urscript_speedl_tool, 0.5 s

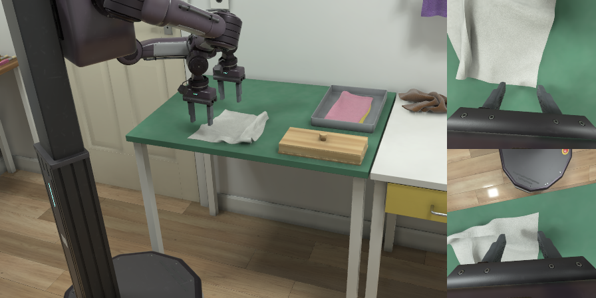R -134 798 1642, -2 100 -3, -87 0 49, 60. L -29 790 1805, 0 100 0, -88 0 48, 60. Base. Camera 862, -3 49 87, 100 7 0

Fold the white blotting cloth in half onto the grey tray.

speedl(in_tool([0.001, -0.002, 0.038, 0.00, -0.02, 0.03]), a=5) # right
rq_move(115) # right
speedl(in_tool([0.003, -0.004, 0.044, 0.00, 0.00, 0.00]), a=5) # left
rq_move(116) # left
set_base([0.000, 0.000, 0.000])
